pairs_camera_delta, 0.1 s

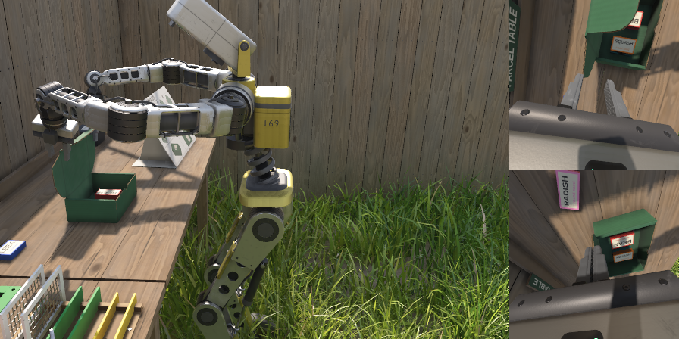R -581 -115 1745, -2 100 5, 100 2 -6, 2. L -564 -44 1394, -18 71 68, 98 21 3, 36. Base. Camera 1483, 2 -94 -35

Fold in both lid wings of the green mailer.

R: position x=+0 y=+0 z=+0 rotation rx=+0.0 ry=+0.1 rz=+0.0 grip=-2 | L: position x=-22 y=+8 z=+1 rotation rx=-5.0 ry=+0.9 rz=-10.9 | base forward=+0 left=+0 turn_left=+0.0
